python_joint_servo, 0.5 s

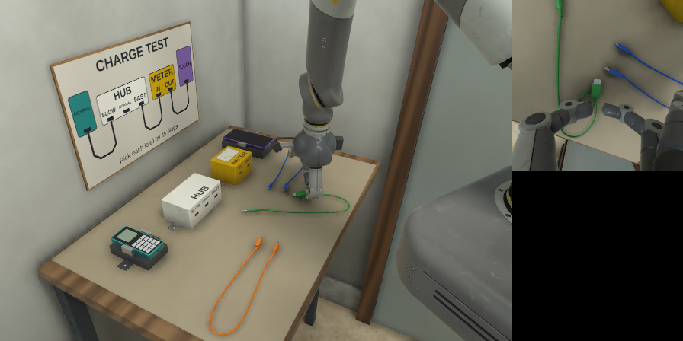R joints -17 48 -22 115 40 20 -19, 564 -36 29, 12 -6 -99, 88 -45 13, 13, tips 0 -19 158, 30 125 157, 0 17 160, -30 125 157. Torso joints 849. Base. Camera -57 481 591, 73 -42 -54, -51 -86 0
arm.servo_j([-0.295, 0.831, -0.386, 2.013, 0.706, 0.350, -0.330])
arm.gripper.move(0.013)
arm.move_thumb(0.000, -0.019, 0.158)
arm.move_index(0.030, 0.125, 0.157)
arm.move_middle(0.000, 0.017, 0.160)
arm.move_ring(-0.030, 0.125, 0.157)
torso.move(0.849)
base.move(0.000, 0.000, 0.000)

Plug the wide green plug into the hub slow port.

arm.servo_j([-0.339, 0.856, -0.365, 2.042, 0.809, 0.249, -0.234])
arm.gripper.move(0.006)
arm.move_thumb(0.000, -0.017, 0.158)
arm.move_index(0.030, 0.124, 0.157)
arm.move_middle(0.000, 0.016, 0.160)
